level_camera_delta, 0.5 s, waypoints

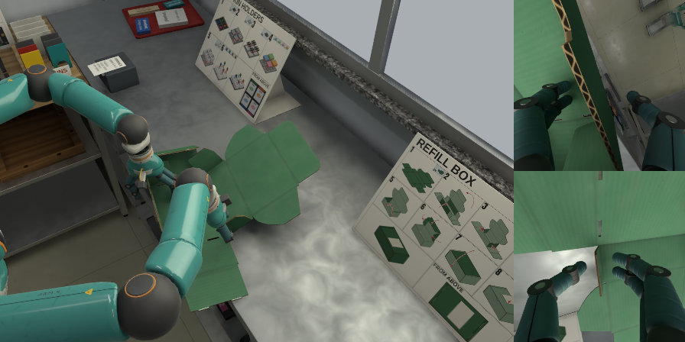R -81 881 670, 20 93 29, -39 -20 90, 37, tips 0 -27 145, 12 27 147, -12 27 147. L -280 922 808, 6 100 2, -100 6 -2, 80, tips 0 49 146, 12 -48 147, -12 -48 146. Base. Camera 948, 0 72 70, 100 0 0

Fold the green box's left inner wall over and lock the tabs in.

R518497506500500504501t500500501i500500500m500500500 L499512498500500501501t500500500i500500500m500500500
